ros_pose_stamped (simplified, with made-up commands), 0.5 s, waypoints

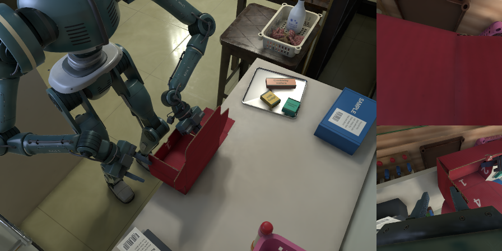R 420 -157 827, 52 39 -76, -30 91 27, 50. L 459 116 738, 73 8 -68, -13 99 -1, 2. Base. Camera 866 -389 1734, -41 41 -81, 75 66 -4
right_pose: {position: {x: 0.4198, y: -0.1570, z: 0.8268}, orientation: {x: -0.105, y: 0.931, z: 0.178, w: 0.300}}
right_gripper: {position: 0.0501}
left_pose: {position: {x: 0.4591, y: 0.1162, z: 0.7381}, orientation: {x: -0.060, y: 0.915, z: 0.020, w: 0.399}}
left_gripper: {position: 0.0023}
base: {forward: 0.0000, left: 0.0000, turn_left: 0.000}

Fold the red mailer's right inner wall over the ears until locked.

right_pose: {position: {x: 0.4548, y: -0.1026, z: 0.8077}, orientation: {x: -0.071, y: 0.958, z: 0.063, w: 0.272}}
right_gripper: {position: 0.0503}
left_pose: {position: {x: 0.4582, y: 0.1180, z: 0.7243}, orientation: {x: -0.054, y: 0.920, z: 0.021, w: 0.388}}
left_gripper: {position: 0.0000}
base: {forward: 0.0000, left: -0.0001, turn_left: 0.000}
